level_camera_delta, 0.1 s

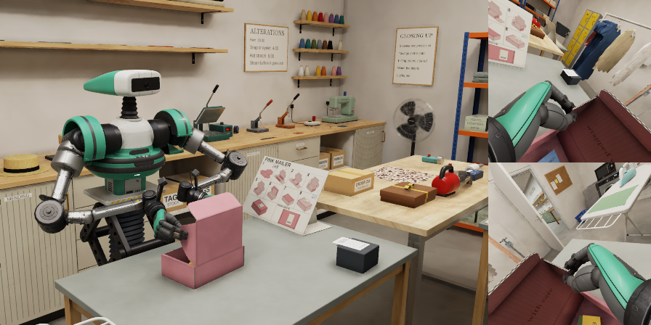R -185 548 1452, 87 38 -31, -34 0 -94, 0, tips 15 39 124, 24 53 125, 7 52 125, -10 43 56, -22 42 51. L -35 547 1637, 48 38 -79, -86 2 -51, 0, tips 16 -38 124, 22 -51 126, 7 -50 124, -10 -43 56, -22 -42 51. Base. Camera 726, 0 21 98, 100 -1 0

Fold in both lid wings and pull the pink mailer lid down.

R505500507500509499500t503521491i498491496m499489494r500501500l501499501 L493502495499491500501t503476489i498511495m499504498r500500500l500500500 B500500500
